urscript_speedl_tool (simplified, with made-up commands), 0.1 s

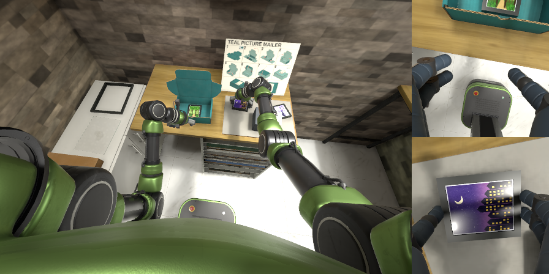R 218 787 639, 9 96 26, 98 -3 -21, 94, tips 0 -55 145, 12 56 147, -12 57 146. L -118 679 422, 1 94 34, 100 0 -3, 71, tips 0 45 145, 12 -44 146, -12 -43 146. Base. Camera 815, 0 89 46, 100 0 0

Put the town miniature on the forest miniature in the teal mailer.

right: speedl(in_tool([0.050, 0.003, -0.144, 0.00, 0.00, 0.00]), a=5)
right: rq_move(95)
right: set_thumb([0.000, 0.001, -0.010])
right: set_index([0.000, 0.000, 0.000])
right: set_middle([0.000, 0.000, 0.000])
left: speedl(in_tool([0.000, 0.000, 0.000, 0.00, 0.00, 0.00]), a=5)
left: rq_move(111)
left: set_thumb([0.000, 0.000, 0.000])
left: set_index([0.000, 0.000, 0.000])
left: set_middle([0.000, 0.000, 0.000])
set_base([0.000, 0.000, 0.00])
